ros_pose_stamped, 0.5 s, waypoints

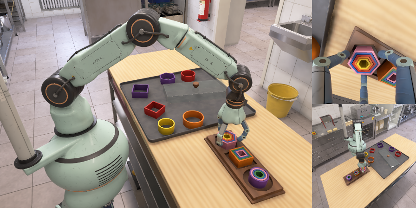R -507 -375 48, 2 1 -100, -89 46 -1, 77, tips 0 -47 147, 40 23 146, -41 23 146. Base. Camera -838 340 705, 58 -59 -56, -72 -70 -1
pose: {position: {x: -0.5072, y: -0.3752, z: 0.0476}, orientation: {x: -0.519, y: 0.855, z: -0.002, w: 0.011}}
gripper: {position: 0.0774}
thumb: {thumb_x: 0.0000, thumb_y: -0.0469, thumb_z: 0.1465}
index: {index_x: 0.0403, index_y: 0.0231, index_z: 0.1463}
middle: {middle_x: -0.0407, middle_y: 0.0230, middle_z: 0.1462}
base: {forward: 0.0000, left: 0.0000, turn_left: 0.000}

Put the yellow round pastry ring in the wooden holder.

pose: {position: {x: -0.4452, y: -0.3500, z: 0.0922}, orientation: {x: -0.500, y: 0.866, z: -0.007, w: -0.005}}
gripper: {position: 0.0782}
thumb: {thumb_x: 0.0000, thumb_y: -0.0470, thumb_z: 0.1465}
index: {index_x: 0.0406, index_y: 0.0231, index_z: 0.1463}
middle: {middle_x: -0.0411, middle_y: 0.0230, middle_z: 0.1462}
